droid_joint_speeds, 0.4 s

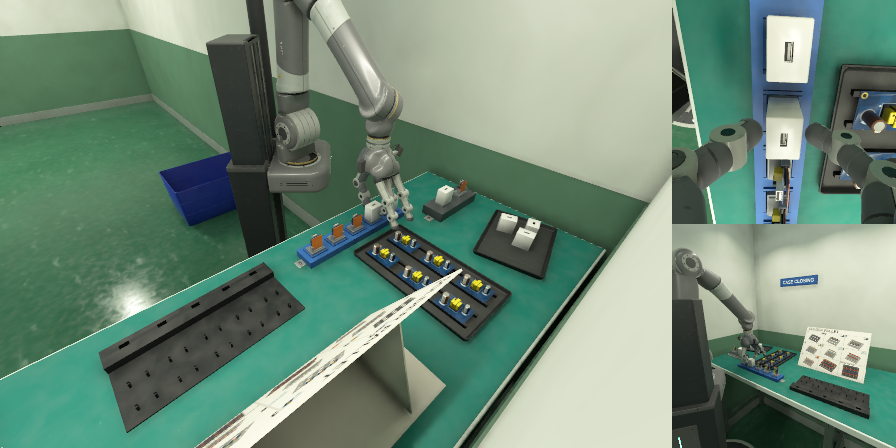R joints 42 -2 -4 136 -15 52 -8, 297 -252 74, 1 -4 -100, 64 -77 4, 37, tips 0 -31 175, 30 104 172, 0 29 177, -30 105 171. Torso joints 619. Base. Camera 190 -987 564, 0 80 -61, 100 0 0

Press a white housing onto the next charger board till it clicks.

[-0.02, -0.12, 0.01, -0.14, -0.10, 0.32, -0.02, 0.69, 0.000, -0.007, 0.002, 0.000, 0.030, -0.027, 0.000, 0.008, 0.002, 0.000, 0.022, -0.017, 0.000, 0.000, 0.000, 0.000]
